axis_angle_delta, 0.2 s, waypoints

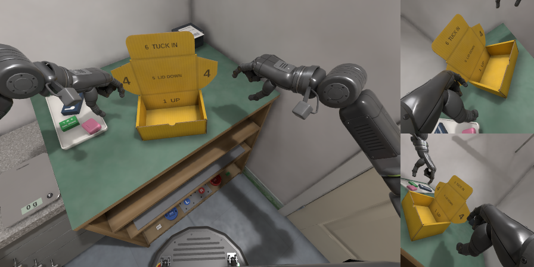R 492 -151 1016, 40 41 -82, 56 60 57, 41, tips 15 8 124, 15 85 125, 6 44 75, -10 40 66, -22 39 59. L 472 225 986, 12 -3 -99, -83 54 -12, 42, tips 15 -8 124, 15 -86 125, 6 -44 75, -10 -40 66, -21 -39 60. Base. Head -2 52. Camera 89 -17 1364, 58 -1 -82, -4 -100 -1

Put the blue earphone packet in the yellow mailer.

right position: 0.0 -0.1 0.0; rotation: 0.38 0.08 -0.92 0.7; gripper: 4.1; thumb: 0.0 0.1 0.0; index: 0.0 0.0 0.0; middle: 0.0 0.0 0.1; ring: 0.0 0.0 0.0; little: 0.0 0.0 0.0
left position: -0.4 0.9 0.6; rotation: -0.44 -0.31 0.84 9.8; gripper: 4.2; thumb: 0.0 -0.1 0.0; index: 0.0 0.0 0.0; middle: 0.0 0.0 0.0; ring: 0.0 0.0 0.0; little: 0.0 0.0 -0.1
base: 0.0 0.0 0.0
